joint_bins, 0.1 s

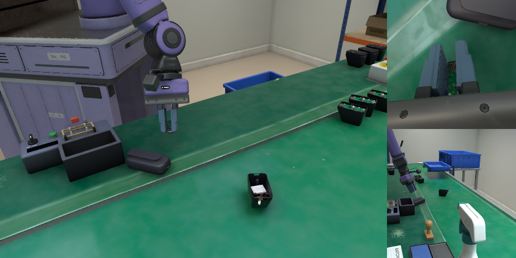R joints 67 59 27 108 -108 32 -59, 644 -557 73, 12 -41 -91, -96 -26 0, 13. Camera 878 -1100 413, -26 82 -51, 96 28 -5

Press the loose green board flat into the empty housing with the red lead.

126 130 129 114 148 127 103 19
